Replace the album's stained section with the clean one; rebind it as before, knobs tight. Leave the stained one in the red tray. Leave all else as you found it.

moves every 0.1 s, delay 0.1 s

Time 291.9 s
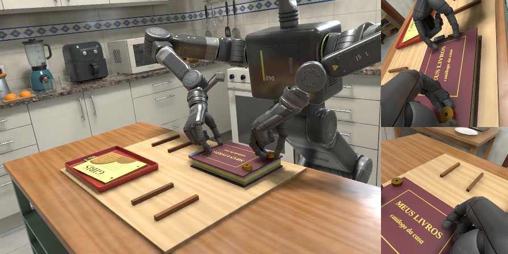C517 R504587480540588474446500416031t517515624i516579625m506544572r490540564l479539558e463512576 L540586454501600499594499467016t516469624i523439625m506437625r490458556l478458551e632511425

L499499500501535500500e489529494
L499499500501544500500
L499499500501551500500
L499499500501554500500
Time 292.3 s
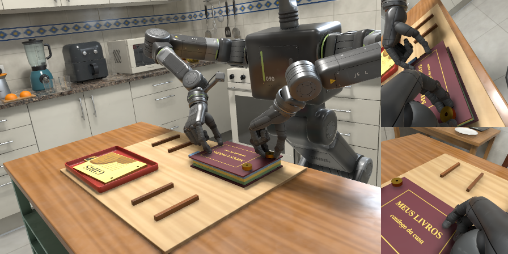C517 R504587480539588474446500416031t517515624i516579625m506544572r490540564l479539558e463513576 L540586454500600499556499417016t516469624i523439625m506437625r490458556l478458551e623523422

L499499501501555499500e450504499
L499499501501555499500
L498498501500556499500e448499506
L499499501500555499500e452494509
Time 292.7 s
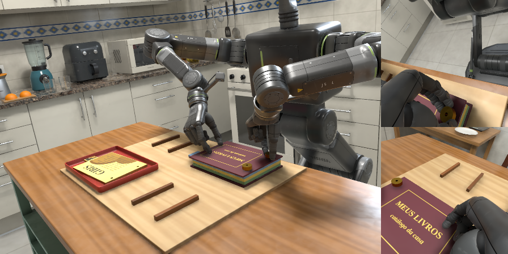C517 R504587480540588474446500416031t517515624i516579625m506544572r490540564l479539558e463513576 L540586454499600499480499402016t516469624i523439625m506437625r490458556l478458551e603525422

L499499502500555499500e454490512
L499498502500555499500
L499498502500555499500e467494512
L499499502500555499500e470484514
